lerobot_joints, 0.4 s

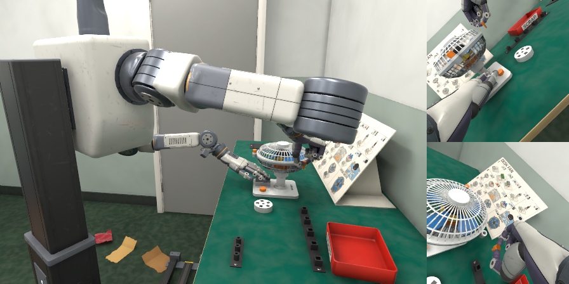R joints 53 80 -69 123 36 -64 75, 491 -380 1023, 7 -2 -100, 94 -32 7, 3, tips 18 34 106, 19 57 108, 6 45 62, -10 43 56, -22 42 51. L joints 35 9 -57 80 49 -48 -23, 509 -124 873, 8 -17 -98, -34 92 -19, 30, tips 56 -104 74, 26 -143 97, 4 -154 101, -18 -144 98, -40 -122 85. Torso joints 811. Base. Camera -334 -716 1356, 72 63 -29, 66 -76 -1
{"right_j1.pos": 52.7, "right_j2.pos": 80.1, "right_j3.pos": -69.4, "right_j4.pos": 123.1, "right_j5.pos": 36.0, "right_j6.pos": -64.1, "right_j7.pos": 74.7, "right_grip.pos": 3, "right_thumb_x.pos": 18.4, "right_thumb_y.pos": 33.6, "right_thumb_z.pos": 106.3, "right_index_x.pos": 18.7, "right_index_y.pos": 57.4, "right_index_z.pos": 107.8, "right_middle_x.pos": 6.3, "right_middle_y.pos": 45.2, "right_middle_z.pos": 62.3, "right_ring_x.pos": -10.4, "right_ring_y.pos": 42.9, "right_ring_z.pos": 56.2, "right_little_x.pos": -22.4, "right_little_y.pos": 42.2, "right_little_z.pos": 50.9, "left_j1.pos": 34.6, "left_j2.pos": 8.5, "left_j3.pos": -57.1, "left_j4.pos": 80.3, "left_j5.pos": 49.0, "left_j6.pos": -48.2, "left_j7.pos": -22.9, "left_grip.pos": 31, "left_thumb_x.pos": 55.9, "left_thumb_y.pos": -103.6, "left_thumb_z.pos": 74.5, "left_index_x.pos": 26.3, "left_index_y.pos": -143.0, "left_index_z.pos": 97.1, "left_middle_x.pos": 4.0, "left_middle_y.pos": -154.2, "left_middle_z.pos": 100.8, "left_ring_x.pos": -17.9, "left_ring_y.pos": -144.3, "left_ring_z.pos": 97.7, "left_little_x.pos": -39.5, "left_little_y.pos": -122.5, "left_little_z.pos": 85.0, "t1.pos": 810.8, "forward.pos": 0.0, "left.pos": 0.0, "turn_left.pos": 0.0}

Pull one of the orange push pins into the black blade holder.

{"right_j1.pos": 42.5, "right_j2.pos": 80.1, "right_j3.pos": -74.4, "right_j4.pos": 116.7, "right_j5.pos": 22.9, "right_j6.pos": -49.0, "right_j7.pos": 79.3, "right_grip.pos": 0, "right_thumb_x.pos": 18.9, "right_thumb_y.pos": 38.7, "right_thumb_z.pos": 103.5, "right_index_x.pos": 19.9, "right_index_y.pos": 51.2, "right_index_z.pos": 104.3, "right_middle_x.pos": 6.3, "right_middle_y.pos": 45.2, "right_middle_z.pos": 62.2, "right_ring_x.pos": -10.6, "right_ring_y.pos": 43.0, "right_ring_z.pos": 56.1, "right_little_x.pos": -21.9, "right_little_y.pos": 41.8, "right_little_z.pos": 50.9, "left_j1.pos": 35.9, "left_j2.pos": 7.1, "left_j3.pos": -58.5, "left_j4.pos": 76.8, "left_j5.pos": 47.9, "left_j6.pos": -52.1, "left_j7.pos": -21.7, "left_grip.pos": 16, "left_thumb_x.pos": 56.0, "left_thumb_y.pos": -103.6, "left_thumb_z.pos": 74.5, "left_index_x.pos": 26.4, "left_index_y.pos": -138.4, "left_index_z.pos": 102.0, "left_middle_x.pos": 4.6, "left_middle_y.pos": -124.3, "left_middle_z.pos": 123.7, "left_ring_x.pos": -17.2, "left_ring_y.pos": -143.1, "left_ring_z.pos": 100.3, "left_little_x.pos": -39.8, "left_little_y.pos": -123.3, "left_little_z.pos": 85.3, "t1.pos": 809.9, "forward.pos": 0.0, "left.pos": 0.1, "turn_left.pos": 0.0}
